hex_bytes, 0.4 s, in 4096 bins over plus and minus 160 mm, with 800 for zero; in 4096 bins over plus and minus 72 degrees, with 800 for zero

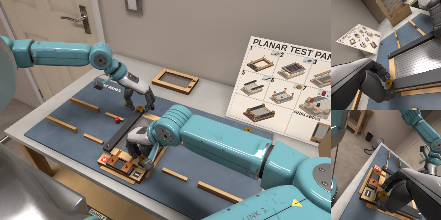R -66 546 400, 0 100 -1, -73 0 68, 33, tips 15 21 124, 24 70 125, 6 69 125. L -91 546 622, 0 100 0, -100 0 0, 33, tips 15 -23 124, 25 -71 126, 7 -71 126. Base. Camera 614, 0 67 74, 100 0 0

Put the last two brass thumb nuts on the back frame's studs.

7F67FC7D9800800800A157FE8128008008008008008008008007FE7D7800800800A0F8008008007F3806800800800800800800800
